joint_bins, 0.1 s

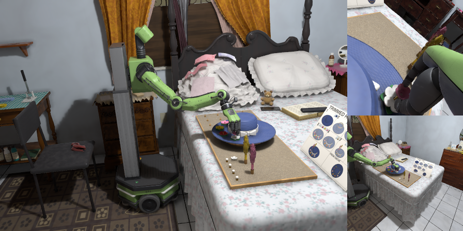R joints 45 43 57 -82 51, 561 -631 125, 3 -5 -100, 24 -97 6, 14, tips 15 25 124, 15 66 125, 6 43 71, -10 40 63. Torso joints 534. Base. Camera 139 -2205 872, 5 93 -36, 99 -8 -7

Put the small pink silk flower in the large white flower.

128 128 127 129 128 1 128 128 128 128 128 128 128 128 128 128 128 128 128 128 128 128
